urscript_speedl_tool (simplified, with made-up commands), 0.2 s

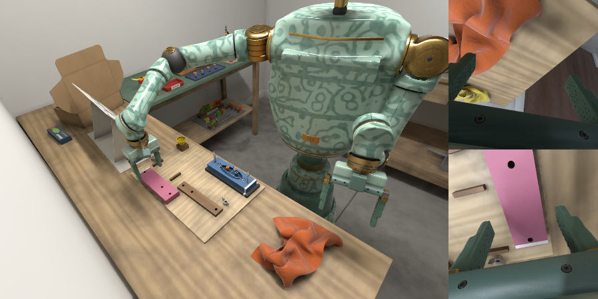R -316 593 652, 0 100 1, -70 1 -71, 76. L 276 534 387, -20 91 -37, 88 0 -48, 110. Base. Camera 677, -4 62 78, 100 7 0

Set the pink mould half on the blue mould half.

right: speedl(in_tool([0.055, -0.006, 0.068, 0.00, 0.00, 0.00]), a=5)
right: rq_move(78)
left: speedl(in_tool([0.000, 0.000, 0.000, 0.00, 0.00, 0.00]), a=5)
left: rq_move(0)
set_base([0.000, 0.000, 0.00])
